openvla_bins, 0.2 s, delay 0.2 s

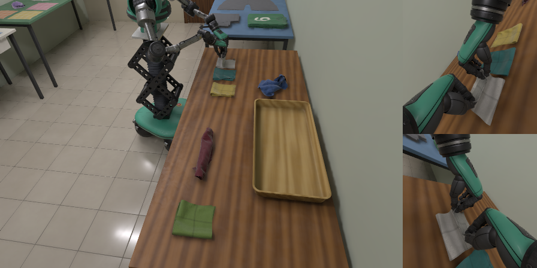R 130 -534 1836, 16 69 71, 85 -46 26, 0, tips 12 40 124, 17 52 126, 3 53 126, -13 47 122, -27 49 109. L 142 -587 1893, 13 81 57, -68 -35 64, 0, tips 10 -40 125, 17 -50 125, 3 -52 126, -12 -45 120, -28 -49 110. Base. Camera 1680, -3 -75 -66

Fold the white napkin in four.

132 133 132 128 128 128 0 128 128 128 128 128 128 128 128 128 128 128 128 128 128 128 132 133 132 128 128 128 0 128 128 128 128 128 128 128 128 128 128 128 128 128 128 128 128 128 128
